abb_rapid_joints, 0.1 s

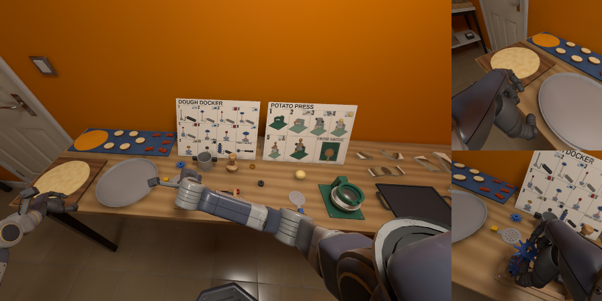R joints 4 35 -65 91 -5 -79 87, 503 76 116, 16 32 -93, 96 -28 7, 23, tips 17 21 106, 17 73 108, 6 45 62, -10 42 56, -22 42 51. L joints 93 47 -82 85 52 -41 46, 527 467 119, 46 -42 -79, -68 -74 0, 30, tips 16 -16 107, 16 -77 108, 6 -43 74, -10 -40 66, -21 -39 59. Torso joints 692. Base. Head -12 46. Camera 112 -15 695, 68 -15 -72, -21 -98 0
T_ROB_R: MoveAbsJ [3.7,35.3,-64.5,90.6,-5.4,-79.2,86.5], vmax, fine, tool0;
T_ROB_R: g_MoveTo 23.1;
T_ROB_R: Set_thumb [16.8,20.9,106.1];
T_ROB_R: Set_index [16.5,72.6,107.6];
T_ROB_R: Set_middle [6.4,45.4,62.4];
T_ROB_R: Set_ring [-10.1,42.1,56.2];
T_ROB_R: Set_little [-22.0,42.0,51.0];
T_ROB_L: MoveAbsJ [92.8,47.4,-81.8,84.8,51.8,-41.4,46.2], vmax, fine, tool0;
T_ROB_L: g_MoveTo 29.6;
T_ROB_L: Set_thumb [16.2,-15.8,107.3];
T_ROB_L: Set_index [16.1,-77.4,107.8];
T_ROB_L: Set_middle [6.2,-43.4,74.0];
T_ROB_L: Set_ring [-9.8,-40.3,65.8];
T_ROB_L: Set_little [-21.4,-39.2,59.2];
Set_torso [692.1];
Set_base [0.0,0.0,0.0];
Set_head [-12.2,45.7];

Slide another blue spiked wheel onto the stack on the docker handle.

T_ROB_R: MoveAbsJ [4.4,33.3,-65.3,89.0,-7.2,-76.5,87.1], vmax, fine, tool0;
T_ROB_R: g_MoveTo 8.1;
T_ROB_R: Set_thumb [17.1,28.3,104.3];
T_ROB_R: Set_index [17.5,64.6,104.6];
T_ROB_R: Set_middle [6.5,45.4,62.3];
T_ROB_R: Set_ring [-10.5,41.6,56.8];
T_ROB_R: Set_little [-21.6,42.0,50.9];
T_ROB_L: g_MoveTo 30.0;
T_ROB_L: Set_thumb [15.5,-16.0,107.3];
T_ROB_L: Set_index [16.6,-77.2,107.8];
T_ROB_L: Set_middle [6.2,-43.4,74.1];
T_ROB_L: Set_ring [-9.8,-40.4,65.6];
T_ROB_L: Set_little [-21.0,-39.4,59.3];
Set_base [0.0,-0.2,0.0];
